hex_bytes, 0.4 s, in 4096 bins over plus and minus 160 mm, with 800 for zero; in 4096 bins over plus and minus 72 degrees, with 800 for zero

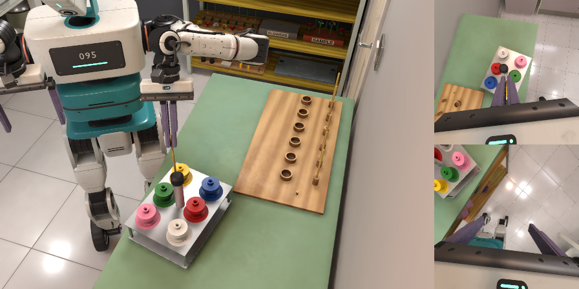R -489 738 805, 0 100 0, -98 0 -21, 128. L -126 769 760, 2 92 -40, -100 1 -3, 5. Base. Camera 1055, -1 72 70, 100 1 0

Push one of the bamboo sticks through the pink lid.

800800800800800800000B39ADA99580C7FB7EFFF3800800800
